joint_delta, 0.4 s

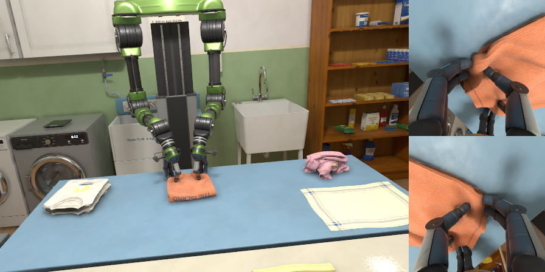R joints -19 -3 93 8 -50 167, 486 -67 873, 1 0 -100, -87 -49 -1, 21, tips 0 -20 145, 12 17 147, -12 20 147. L joints -20 -2 92 8 -50 168, 489 60 873, 1 0 -100, 87 -49 1, 22, tips 0 21 145, 12 -17 147, -12 -20 147. Torso joints 768. Base. Camera 1710 -66 1458, -94 12 -31, 14 99 -6

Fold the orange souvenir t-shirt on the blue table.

R499507488498500501491t500501500i500493499m500492499 L500506489500502500478t500492500i500509500m500507500 B500500500
